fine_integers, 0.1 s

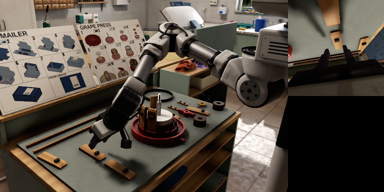R 623 298 948, 58 1 -81, -3 100 -1, 44. Base. Camera 32 765 1412, 60 -71 -37, -76 -65 2
62266,29836,94808,-475,25187,6,4362,0,0,0

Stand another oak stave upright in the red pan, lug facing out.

62198,30645,94520,-89,24485,-96,4362,3,-4,-1
